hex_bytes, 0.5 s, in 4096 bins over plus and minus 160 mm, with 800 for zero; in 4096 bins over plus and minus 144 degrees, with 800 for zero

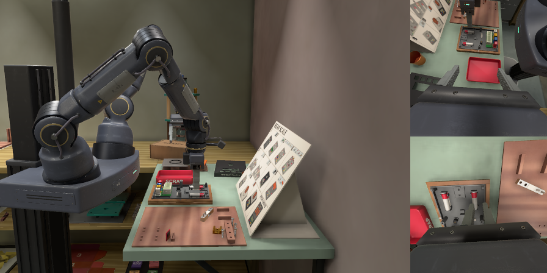R -28 387 1098, 0 100 0, 8 0 -100, 19. L -92 284 1374, 3 71 -71, -100 0 -3, 90. Base. Camera 443, 0 19 98, 100 -1 0

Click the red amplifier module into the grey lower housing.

602DCB722804804668E078008008008008008002E9800800800
